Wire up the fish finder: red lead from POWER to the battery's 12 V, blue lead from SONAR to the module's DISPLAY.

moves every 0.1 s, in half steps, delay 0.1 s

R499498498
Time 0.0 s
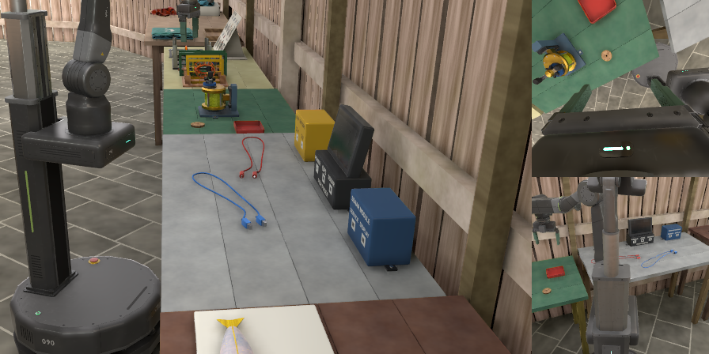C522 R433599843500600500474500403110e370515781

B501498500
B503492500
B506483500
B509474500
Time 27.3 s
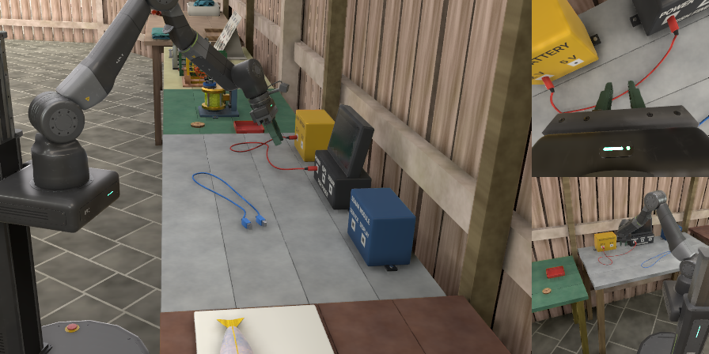C522 R516655702543590489475500403024e428540683

R481508377499530502500
R481508377500530500500
R479506376498530499500
R479506376498532499500
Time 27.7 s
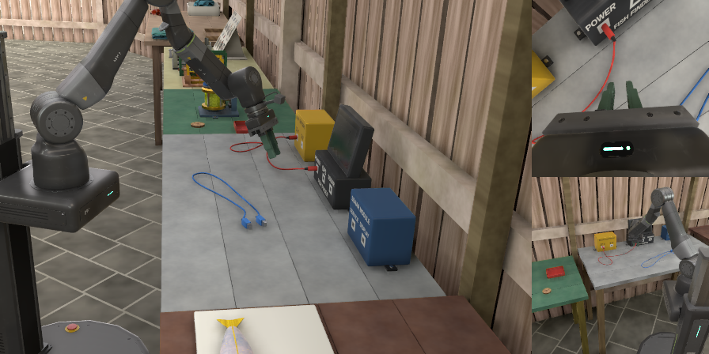C522 R512658676539590480453500412021e430537672

R479506376500532500500
R481508377500530500500
R479506376498530499500
R481506379498532499500
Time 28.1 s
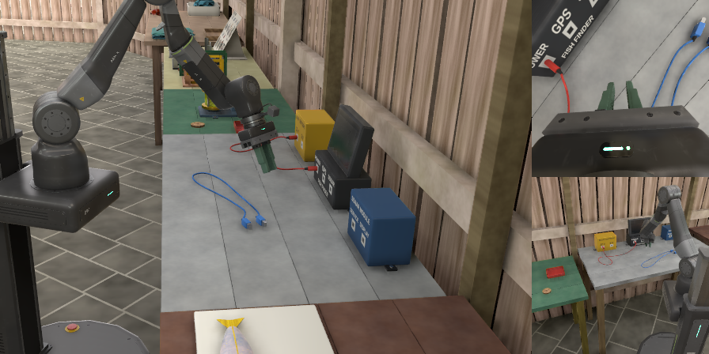C522 R509659649533590471434500425021e432536661

R481506379500532500500
R479506378500530500500
R478506380500530500500
R481506393500526500500
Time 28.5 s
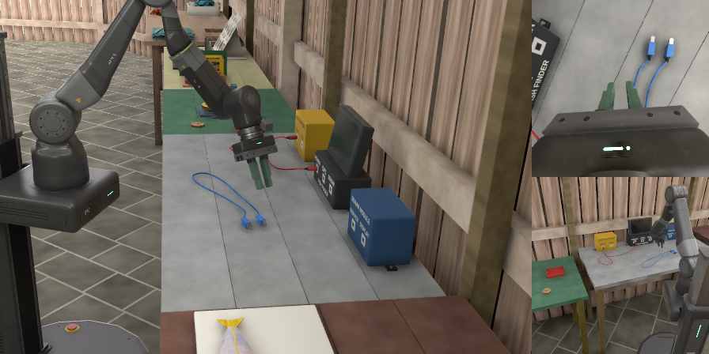C522 R505661626526590465420500440021e434536652

R487504411498522499500
R490502444498514499500
R495500474498508499500
R496500491
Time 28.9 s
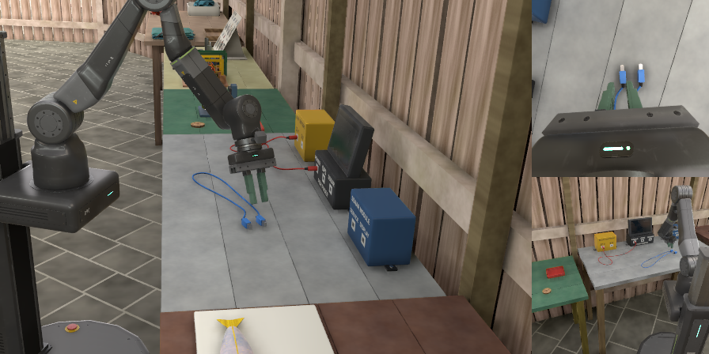C522 R502662606520590461411500454021e436537642

hold
hold
hold
hold
R500500500499500504500
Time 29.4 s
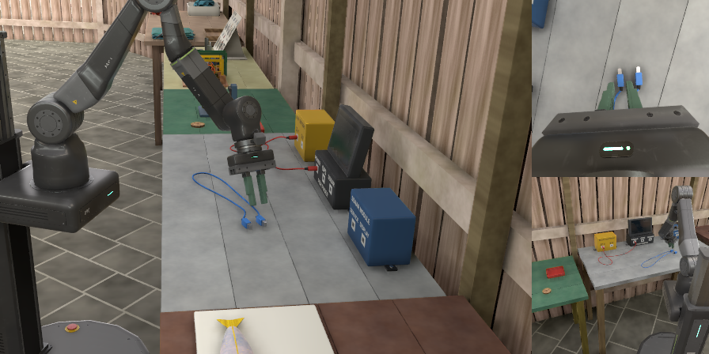C522 R502662605520590461411500455021e436537642

R502502499495500509500
R505508497491500518500
R505512495486500527500
R505516495483500533500
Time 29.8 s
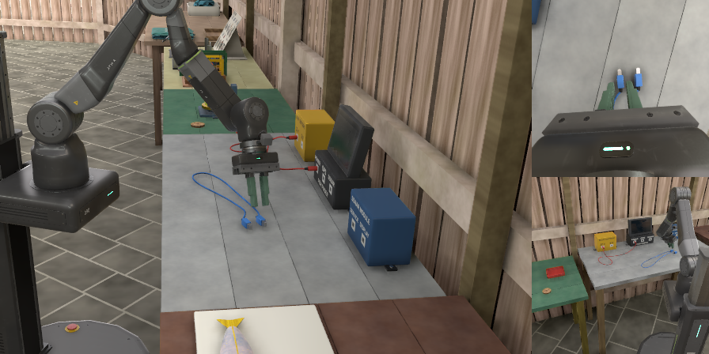C522 R503664605511589456411489455021e439540643

R507516496483500533500
R505516495484500529500
R503514495487500525500
R501512496491500516500
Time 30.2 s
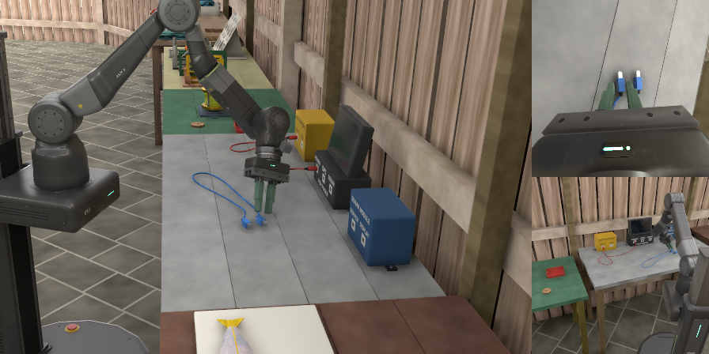C522 R504668604490584446417463458021e448550646

R501512498
R498510499499500502500
R498508499
R497504497
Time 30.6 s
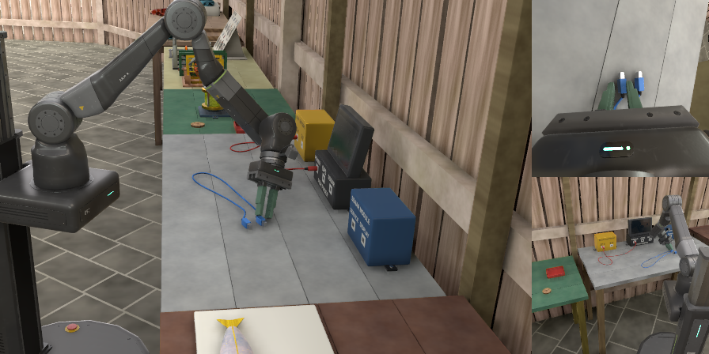C522 R505670604485581444420457459021e453555647

R495502497
R491502495
R489502495
R489504493
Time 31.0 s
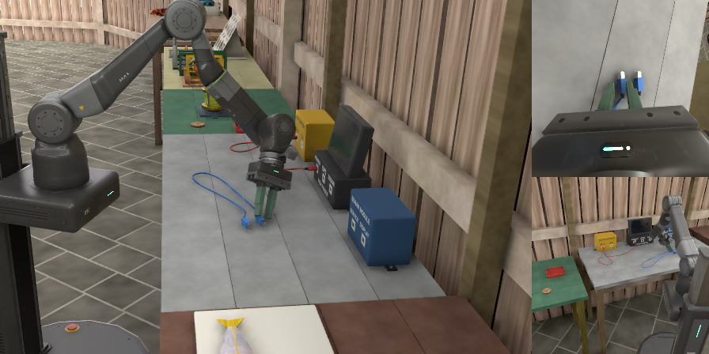C522 R504670603485581444420457459021e452554647

R489504495
hold
hold
R500500500501500498500
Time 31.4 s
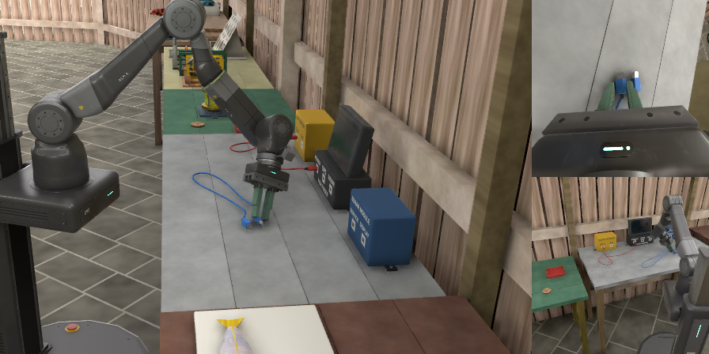C522 R502671602485581444420457459021e452554646

R500500500501500498497
R498500499
hold
hold
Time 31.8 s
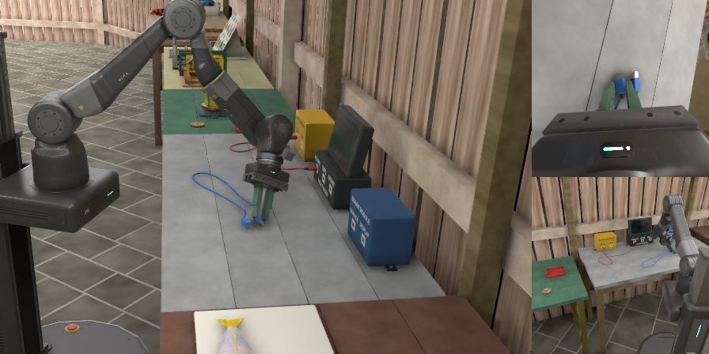C522 R502670602485581444419457459019e452554646

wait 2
R498502499501500498500
R498502499501500496500
R498504499505500491500
R498506499511500482500
R498508499514500473500
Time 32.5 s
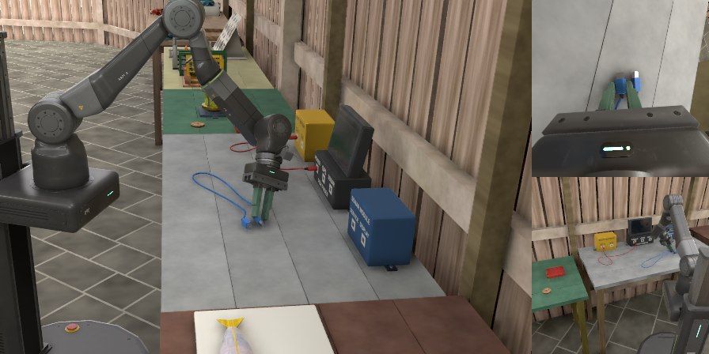C522 R502671602489583445417462458019e450552645

R499506498515500469497
R496506499517500469500
R496508499517500469500
R496506499514500473500
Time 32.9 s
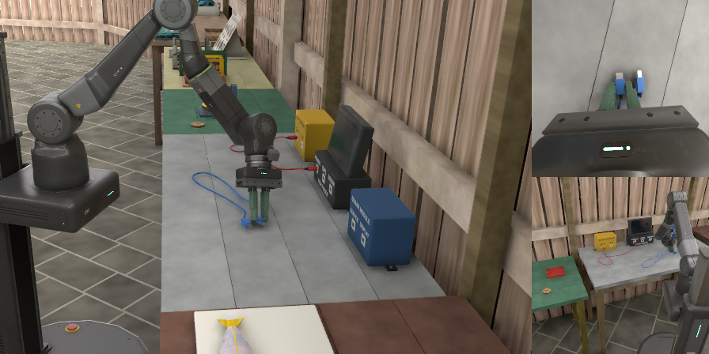C522 R502673602509589455412486455017e445546641

R496506499509500482500
R496506499506500491500
hold
hold
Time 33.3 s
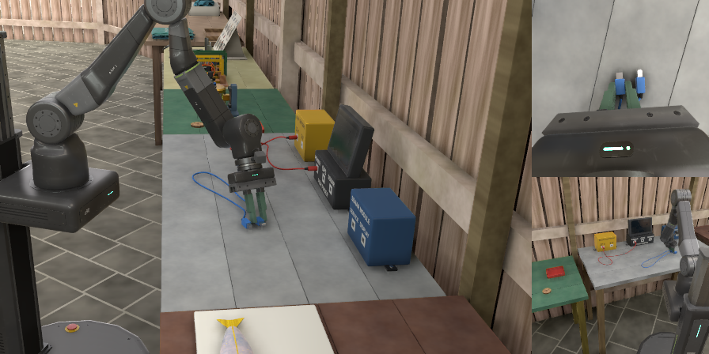C522 R502673602520590461411500455017e443544638

R498490501500500500492
R499472502500498500492
R506436508500490500492
R515412514500478500500
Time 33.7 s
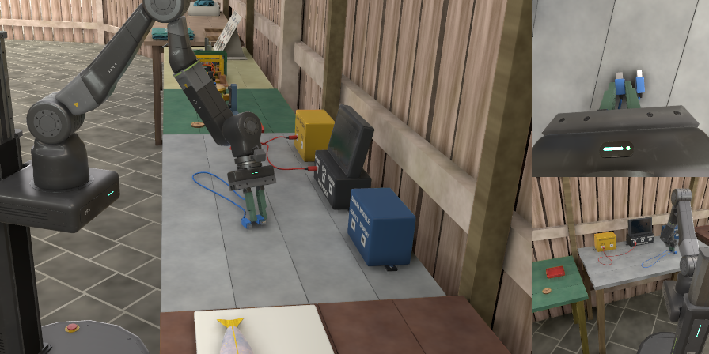C522 R502669602520590462411500453017e439540640

R528424528500462500500
R537452539500448500500
R545478547498440499500
R546496552500436500500
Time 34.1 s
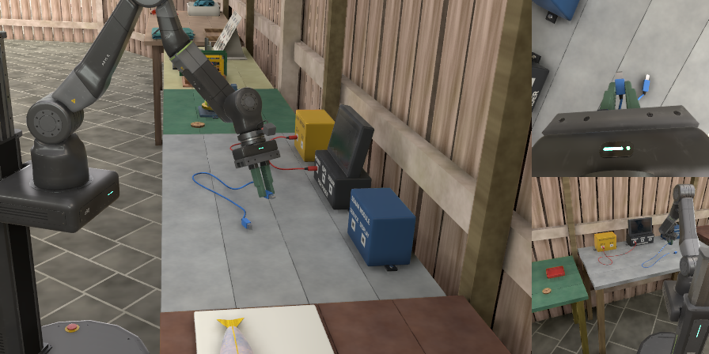C522 R509655609531590470430500428016e432534642

R544502553500436500500
R544502553500436500500
R547506556500434500500
R552512560500436500500
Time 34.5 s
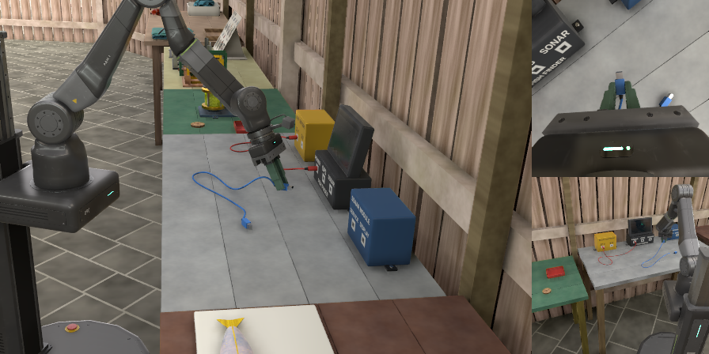C522 R520656621542590488472500404016e435536644

R567522557500442500500
R576530549500452500500
R560528533500470500500
R533516515500486500500
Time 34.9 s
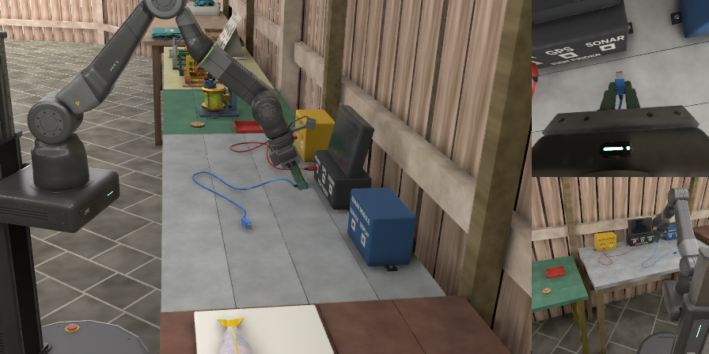C522 R533661631543590503508500400016e443543645

R513504506501494498500
hold
hold
hold
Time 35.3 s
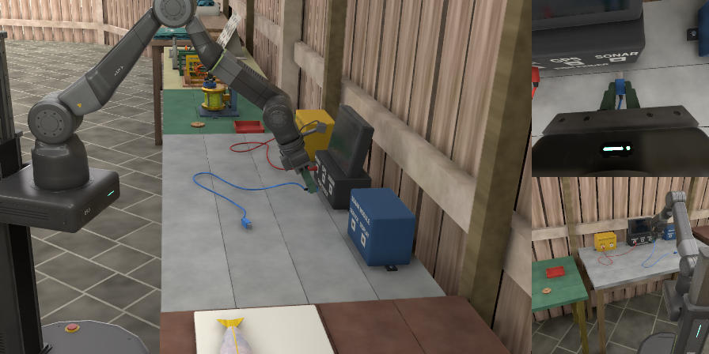C522 R538663634543590506514500401016e446547645

R500498500
R504498501
R510500503502500501500
R516502502
R518500503
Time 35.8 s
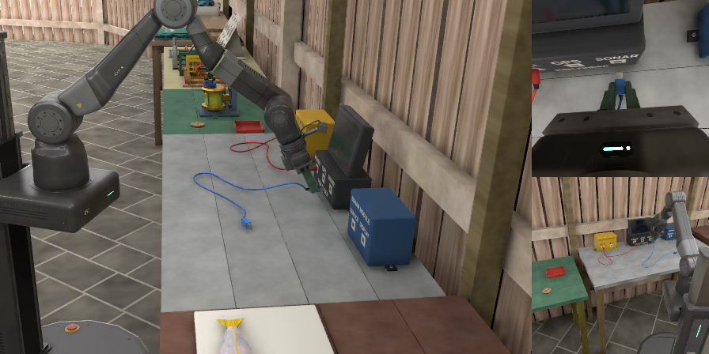C522 R540663634543590507514501401016e447548645

R516500502
R514498504
R514498502
R510498501
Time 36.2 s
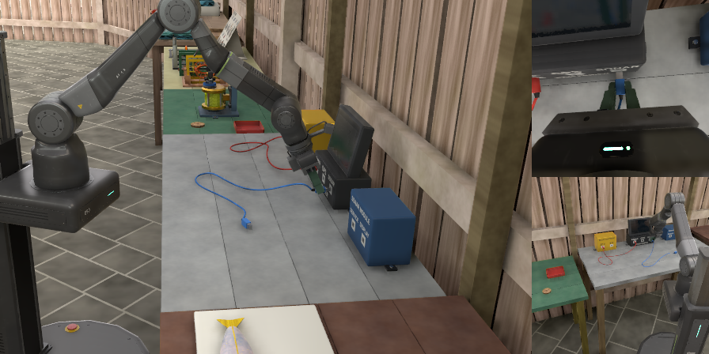C522 R544664635543590507514501401016e449551646

R508496500500500500500
hold
hold
hold
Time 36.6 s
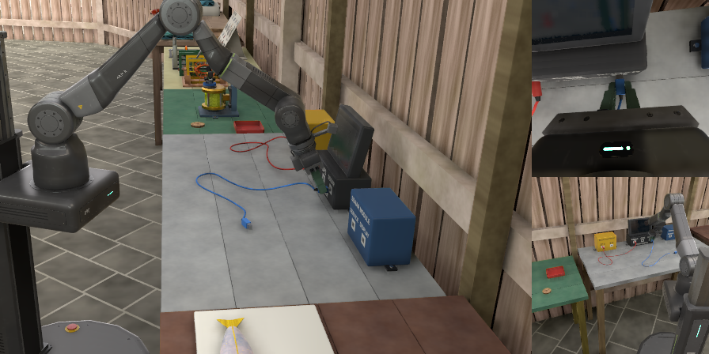C522 R545664635542591507514501401016e450551646

R506498500
R510498501501502496500
R518498501
R524498502499500496500
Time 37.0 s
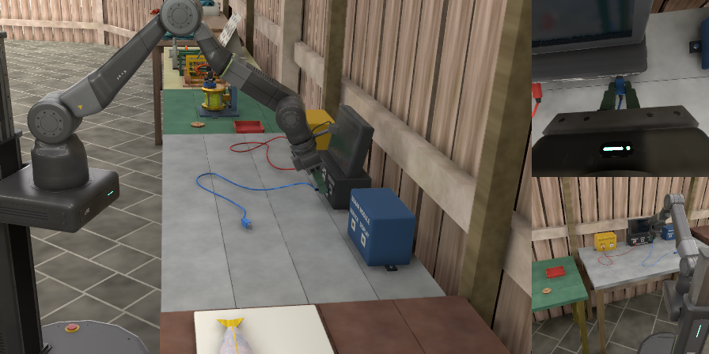C522 R545664635542590507514502401016e450552646

R526498503500500494500
R524500502
hold
hold
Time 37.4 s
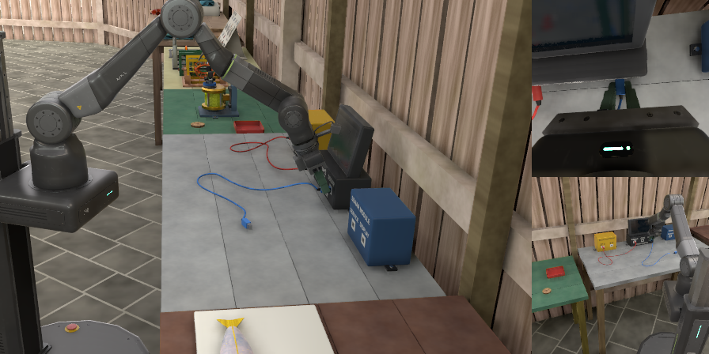C522 R547664635542591507514501401016e451553646

R516500500
R510498501499502496500
R502498499
R496498499501500498500
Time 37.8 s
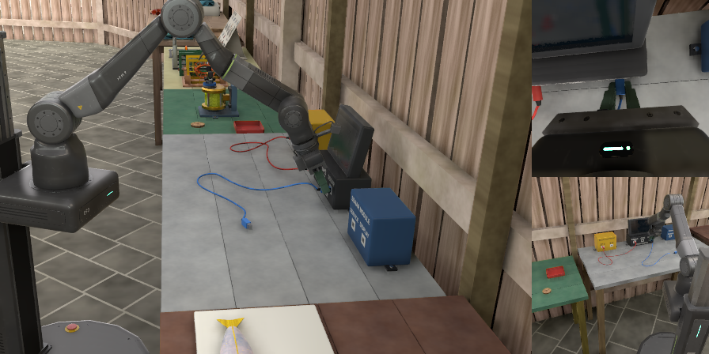C522 R546664635542591507514501401016e451553646

R496498499
hold
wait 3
R494498498
hold
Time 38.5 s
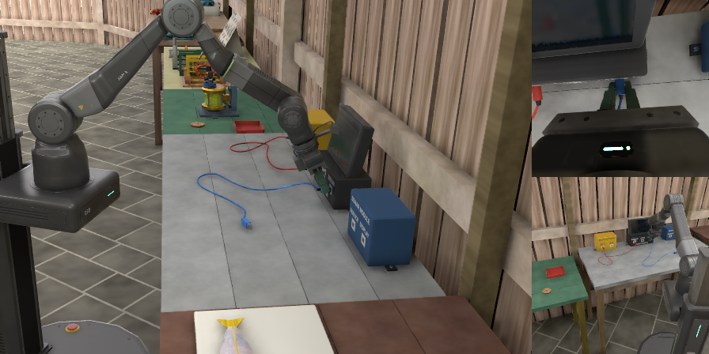C522 R546664635542590507514501401016e451552646

hold
R496498499
R498498499500500500512
hold
hold
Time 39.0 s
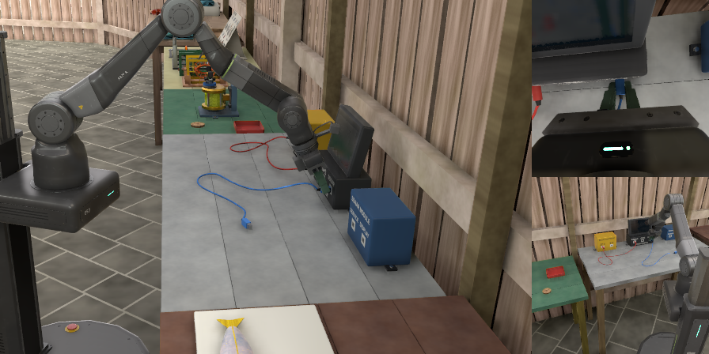C522 R546664635543590507514501401016e451552646

hold
hold
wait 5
R500498500
hold
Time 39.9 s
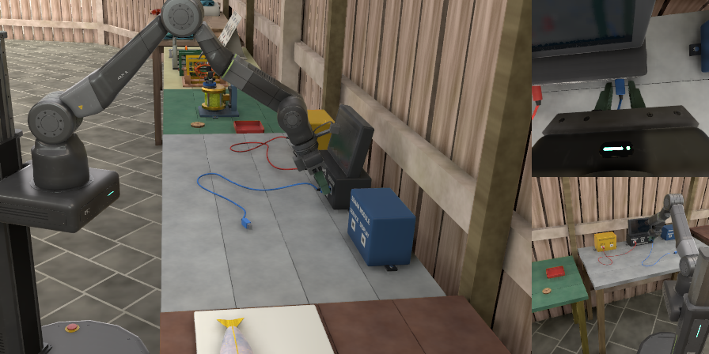C522 R546664635542590507514501401028e451552646

R500498500
hold
hold
R489492495500504500500
R476484489500510500500
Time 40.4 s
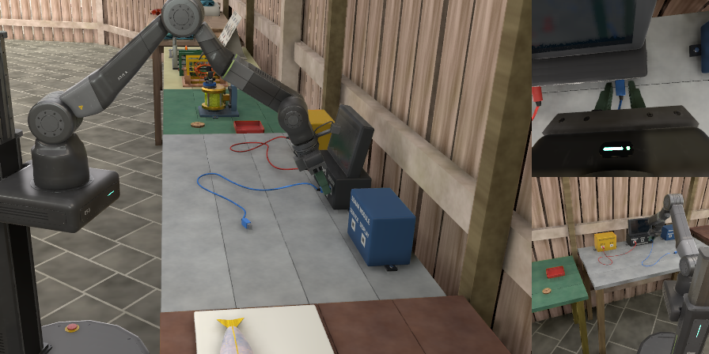C522 R547664635542590507514501401028e450552646

R449468474500522500500
R424458459500534500500
R409464446498546499500
R406482440498554499500
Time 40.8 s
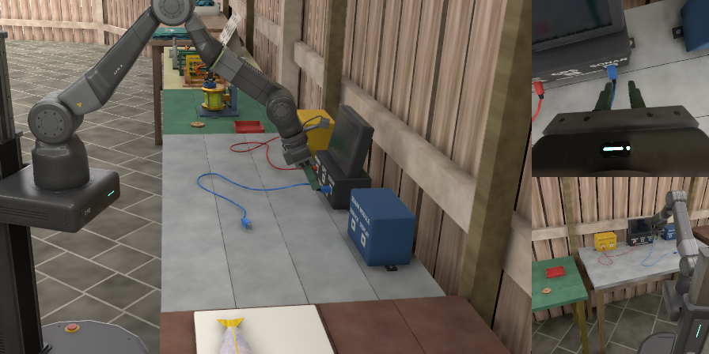C522 R537658630543590501499501400028e443544645

R415500440500558500500
R421512441500560500493
R422516444500560500500
R421514448500560500500
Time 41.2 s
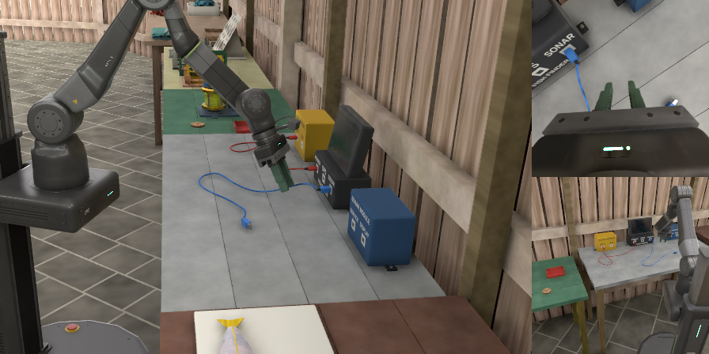C522 R518657617539590482458501409028e435536643

R421514448498560499500
R424514451498560499500
R432512459500552500500
R444510468500542500500
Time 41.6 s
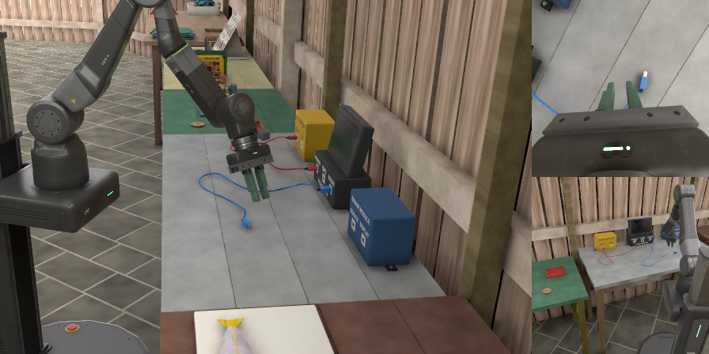C522 R501660606528590466423500437021e432535640

R464506480500528500500
R480502490500514500500
R491500495
hold
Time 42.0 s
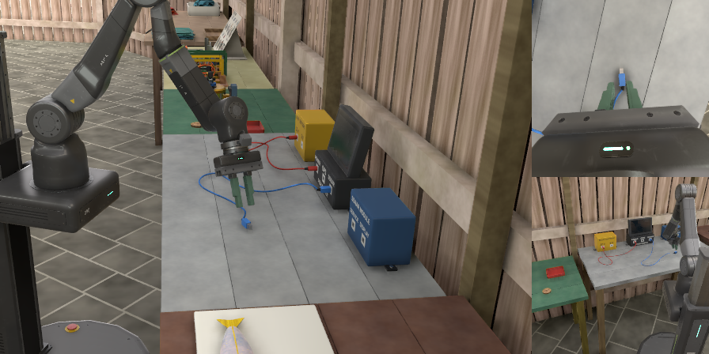C522 R493662601520590461411500455021e432534639

hold
hold
R500500500497500503500
R501504498495500509500
R505510497491500518500
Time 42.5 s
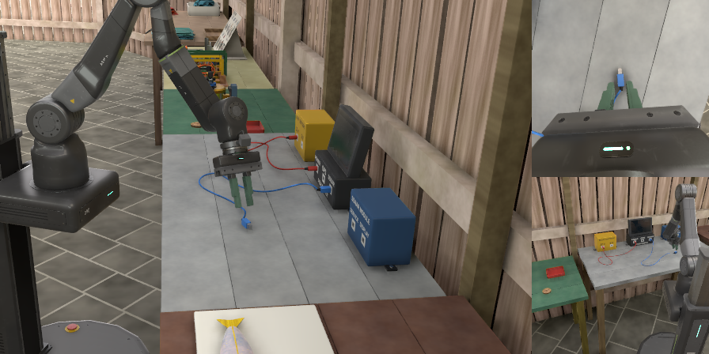C522 R493662601519590460411499455021e432535639

R507514496486500527500
R507516496483500533500
R505516495483500533500
R505514495484500529500
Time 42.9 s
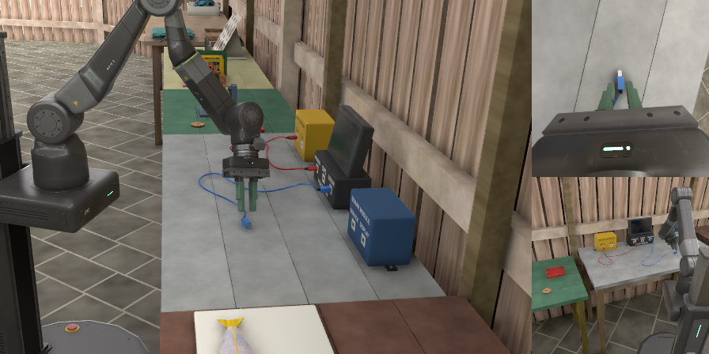C522 R495666600499587451413475457021e443543643

R503514495487500525500
R501514496491500516500
R500512500496500507500
R498508499
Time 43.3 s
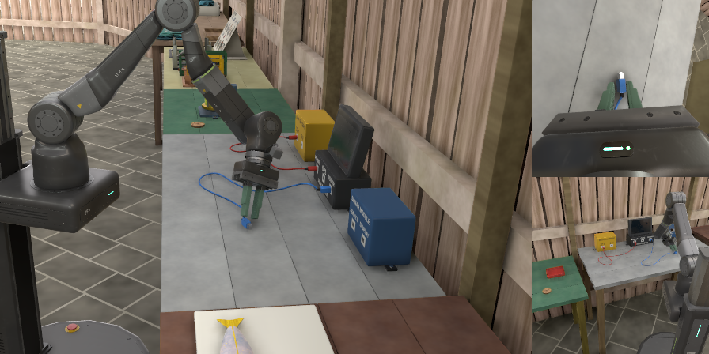C522 R496669599486582444419458459021e448549644

R498506499
R497504497
R495502497
R491502495
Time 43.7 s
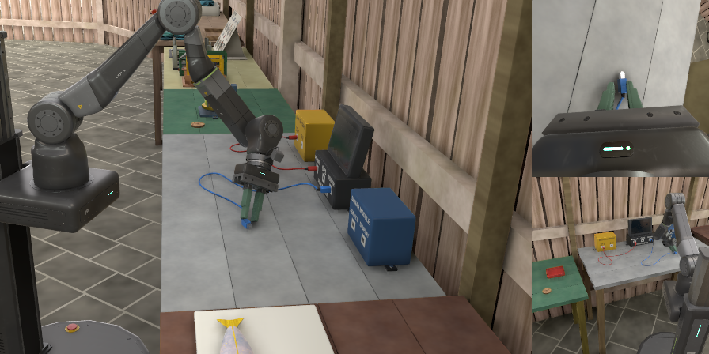C522 R496670599485581444419457460021e449550644

R489504495
R489504495
R491504495
hold
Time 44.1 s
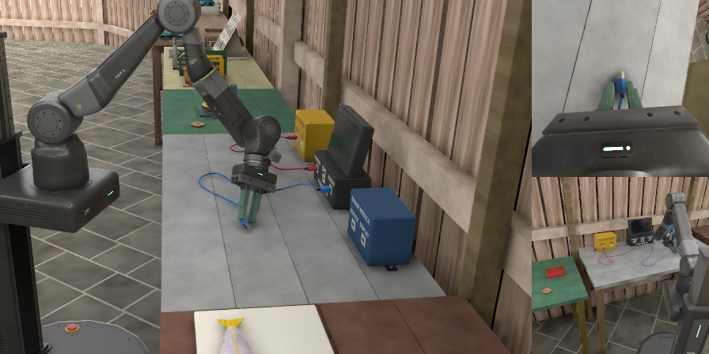C522 R494670598485581444419457460021e449550644

hold
R498500499501500498497
hold
hold
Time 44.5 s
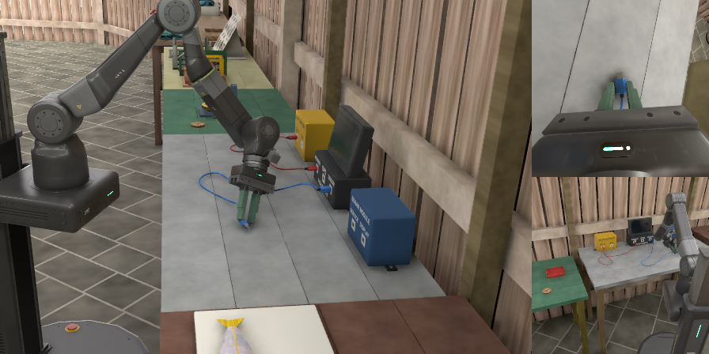C522 R493671598485581444419457460021e449550643

R498500499500500500497
hold
hold
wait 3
R498500499501500498500
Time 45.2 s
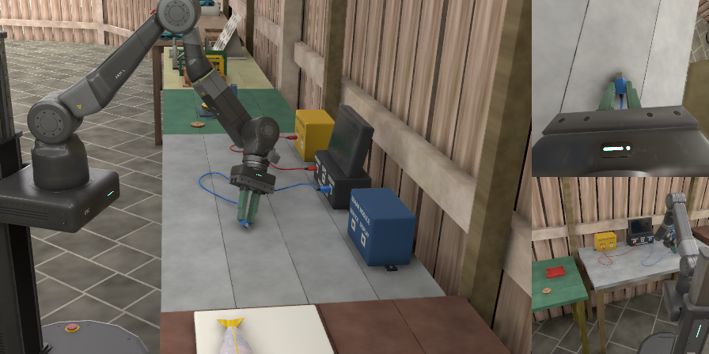C522 R493671598485581444419457460019e449550643

R498500499503500495500
R498504499508500486500
R498506499511500476500
R498510499514500471500
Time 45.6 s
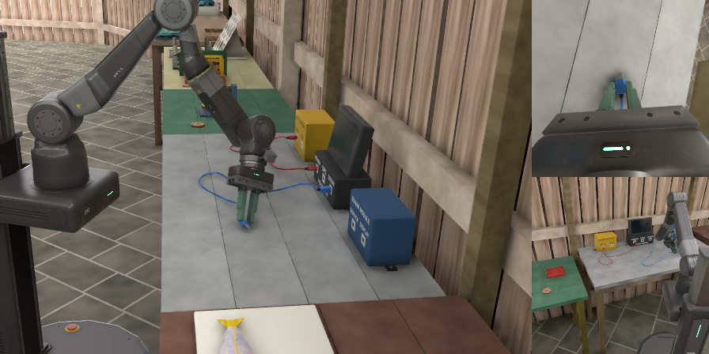C522 R493671598491584446416465458019e447548643

R498510499517500469500
R498508499517500469497
R496508499514500471500
R496506499512500478500
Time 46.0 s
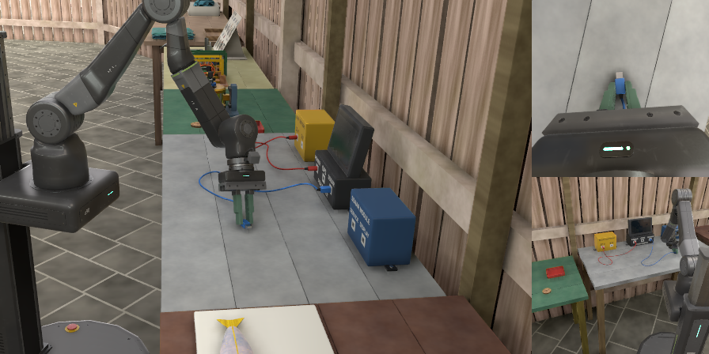C522 R493673598514589457411493455017e441542636

R496506501508500488500
R496506501503500495500
hold
hold
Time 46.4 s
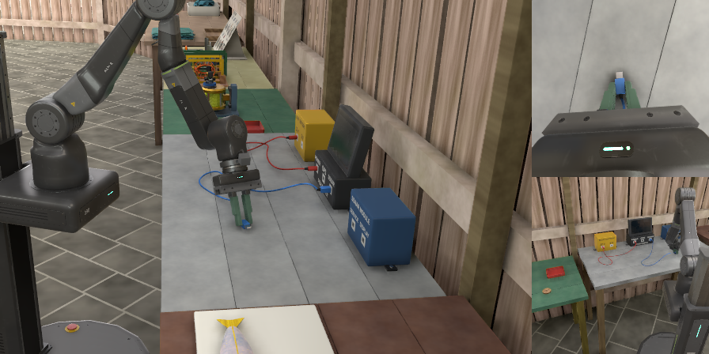C522 R493673597520590460411500455016e440541634

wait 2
R498492499502500501492
R503472497500498500492
R525436486500490500492
R551414470500480500500
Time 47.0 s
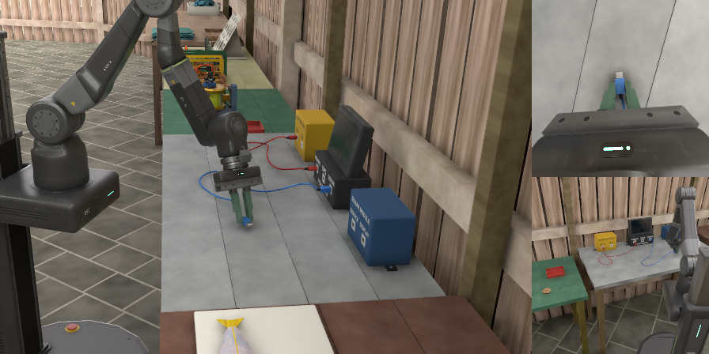C522 R495666596521590461412500452016e436538635

R588426449500464500500
R614454431498452501500
R618478422498444499500
R610492424498442499500
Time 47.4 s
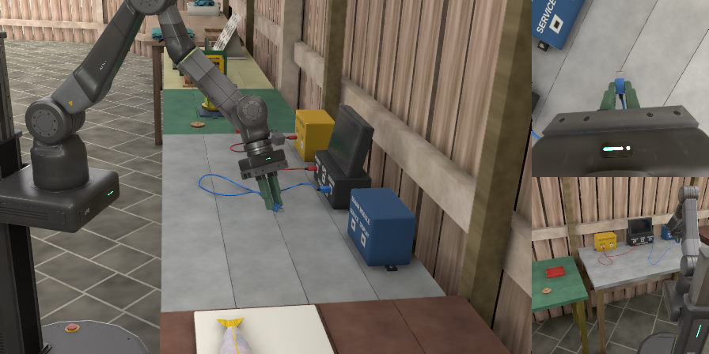C522 R518656583532590470432500427016e438540629

R593498425499440498500
R574502431499438498500
R558504437499436498500
R544506445499434498500
